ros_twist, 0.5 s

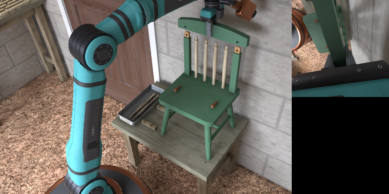R 688 -391 554, 0 0 -100, 93 -36 0, 24. Camera -439 -550 1242, 67 30 -68, 32 -94 -11

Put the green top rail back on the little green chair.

twist: {linear: {x: 0.000, y: 0.001, z: -0.012}, angular: {x: 0.00, y: 0.00, z: 0.00}}
gripper: {position: 0.000}
